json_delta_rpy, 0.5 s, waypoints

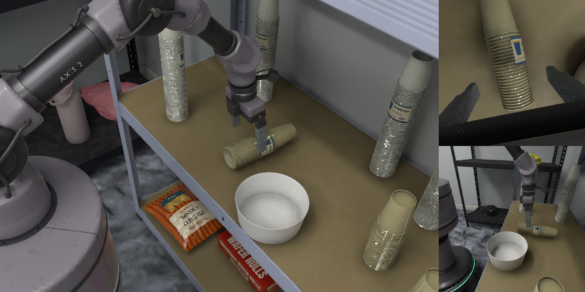R 474 -397 95, 9 -11 -99, -77 -64 0, 110. Camera -422 -444 904, 72 10 -69, 14 -99 0

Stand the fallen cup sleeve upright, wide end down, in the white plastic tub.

{"arm": {"position": {"x": 38.3, "y": -43.9, "z": -38.8}, "rotation": {"roll": -0.1, "pitch": -0.1, "yaw": 0.0}}}
